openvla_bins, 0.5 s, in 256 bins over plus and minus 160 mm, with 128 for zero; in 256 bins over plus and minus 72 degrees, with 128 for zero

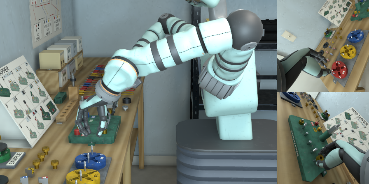R -117 74 1887, 1 97 24, -90 12 -43, 13, tips 13 25 104, 20 51 105, 5 51 105. L -116 102 1181, 1 97 26, 91 9 -39, 19, tips 13 -23 105, 20 -55 105, 5 -55 105. Base. Camera 617, -1 -97 -26

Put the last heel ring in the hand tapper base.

128 133 129 128 128 128 0 128 128 128 128 128 128 128 128 128 128 128 128 128 128 128 61 128 128 128 128 128 128 128 128 128 128 128 128
